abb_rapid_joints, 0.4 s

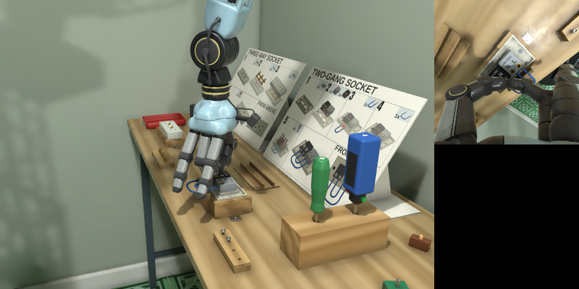R joints 23 77 16 115 54 -20 98, 517 -44 78, 1 0 -100, -98 -19 -1, 2, tips 0 -14 158, 30 109 169, 0 11 160, -30 108 170. Torso joints 885. Camera -110 -606 459, 70 62 -35, 66 -75 0
MoveAbsJ [22.7,77.0,16.4,115.2,53.9,-19.7,98.1], vmax, fine, tool0;
g_MoveTo 1.6;
Set_thumb [0.0,-14.4,157.8];
Set_index [30.3,109.5,169.2];
Set_middle [0.0,10.5,160.3];
Set_ring [-30.3,108.2,169.7];
Set_torso [885.4];

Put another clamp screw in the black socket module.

MoveAbsJ [22.8,77.1,16.4,115.1,53.7,-19.8,98.1], vmax, fine, tool0;
g_MoveTo 4.4;
Set_thumb [0.0,-15.4,157.8];
Set_index [30.3,112.1,168.1];
Set_middle [0.0,13.0,160.3];
Set_ring [-30.3,110.1,168.2];
